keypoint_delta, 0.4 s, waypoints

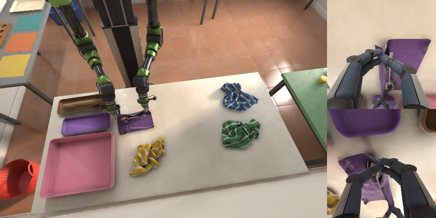R -339 996 448, 0 100 1, -14 -1 99, 0, tips 0 -5 142, 12 6 144, -12 7 144. L -140 996 497, 0 100 1, 14 1 -99, 0, tips 0 5 142, 12 -6 145, -12 -6 144. Base. Camera 1057, -1 90 44, 100 1 0

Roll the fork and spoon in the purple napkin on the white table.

R503487487498500510498498510t500507497i500494498m500494498 L503498483499500509499499509t500493497i500507498m500506498 B500500500
